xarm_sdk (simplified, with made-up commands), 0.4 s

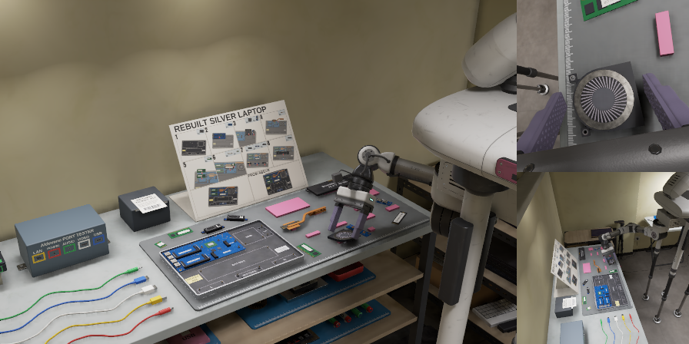R 640 -53 33, -20 58 -79, 98 7 -20, 80. Base. Camera -441 1024 962, 73 -52 -44, -59 -81 0
arm.set_servo_cartesian([640.0, -52.5, 33.2, -165.8, -35.7, 85.5])
arm.set_gripper_position(621)
base.move(0.0, 0.0, 0.0)

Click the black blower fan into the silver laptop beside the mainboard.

arm.set_servo_cartesian([639.8, -53.3, 31.3, -165.8, -35.6, 85.5])
arm.set_gripper_position(312)
